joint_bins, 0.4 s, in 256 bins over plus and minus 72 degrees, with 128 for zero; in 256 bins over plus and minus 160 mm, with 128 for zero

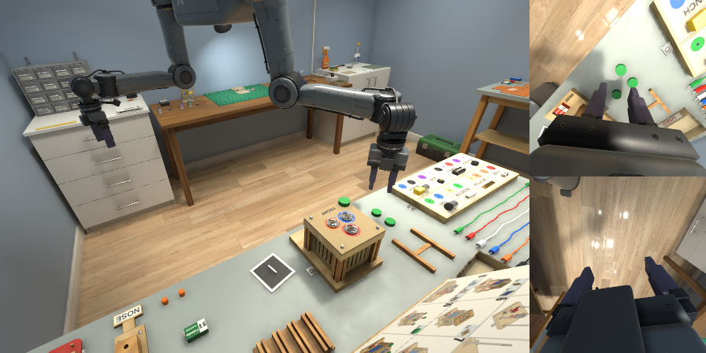R joints -5 -2 12 105 -5 -99 -8, 392 -314 173, 0 0 -100, 0 -100 0, 94. L joints -3 3 107 86 -67 -88 -23, -8 618 118, 0 1 -100, -29 96 1, 39. Torso joints 654. Base. Camera 664 773 565, -62 -57 -54, -65 76 -5

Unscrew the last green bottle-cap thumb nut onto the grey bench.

128 128 128 128 128 128 128 255 150 123 132 149 133 107 37 105 128 128 128 128
